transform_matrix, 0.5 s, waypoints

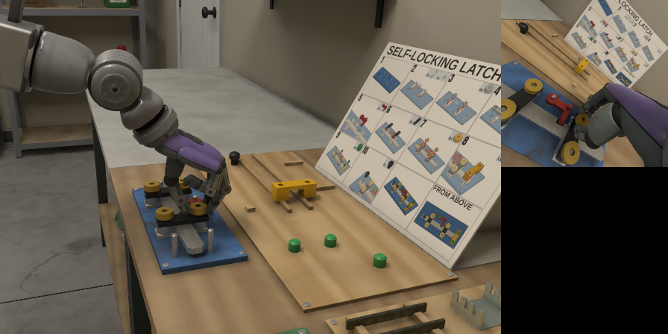R 376 548 45, -1 0 -100, 46 89 -1, 19, tips 16 31 122, 23 64 122, 6 65 123, -8 28 65, -17 31 57. Base. Camera 919 89 376, -64 68 -35, 72 69 3
matrix: -0.890 0.456 -0.015 0.376 0.457 0.890 -0.002 0.548 0.012 -0.009 -1.000 0.045; gripper: 0.019; thumb: 0.016 0.031 0.122; index: 0.023 0.064 0.122; middle: 0.006 0.065 0.123; ring: -0.008 0.028 0.065; little: -0.017 0.031 0.057
base: 0.000 0.000 0.000

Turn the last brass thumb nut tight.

matrix: -0.078 0.997 -0.004 0.378 0.997 0.078 -0.003 0.549 -0.003 -0.004 -1.000 0.046; gripper: 0.004; thumb: 0.016 0.042 0.118; index: 0.023 0.060 0.122; middle: 0.005 0.057 0.120; little: -0.016 0.031 0.058
